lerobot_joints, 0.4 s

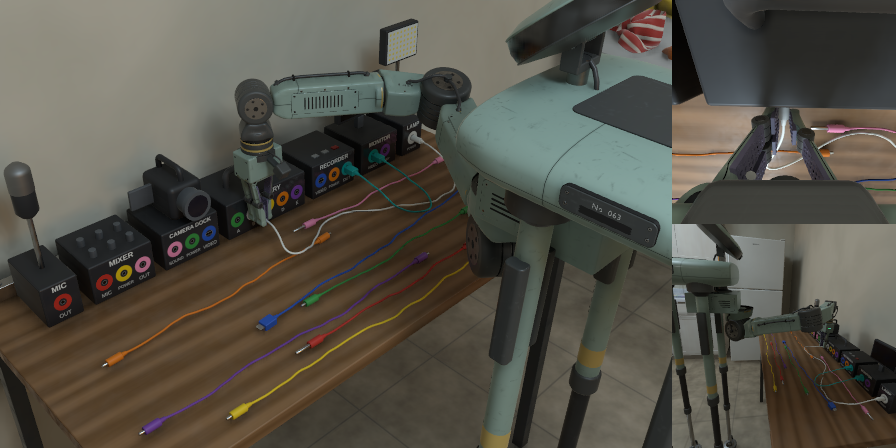R joints 37 105 -88 95 106 -91 57, 736 108 55, -2 0 -100, 4 -100 0, 12. Torso joints 575. Base. Camera -337 893 905, 61 -57 -55, -68 -74 0
{"j1.pos": 37.1, "j2.pos": 105.2, "j3.pos": -88.2, "j4.pos": 95.5, "j5.pos": 106.0, "j6.pos": -90.9, "j7.pos": 56.7, "grip.pos": 10, "t1.pos": 575.4, "forward.pos": 0.0, "left.pos": 0.0, "turn_left.pos": 0.0}

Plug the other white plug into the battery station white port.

{"j1.pos": 36.4, "j2.pos": 105.0, "j3.pos": -88.4, "j4.pos": 93.7, "j5.pos": 105.1, "j6.pos": -90.6, "j7.pos": 55.7, "grip.pos": 0, "t1.pos": 575.4, "forward.pos": 0.1, "left.pos": 0.0, "turn_left.pos": 0.0}
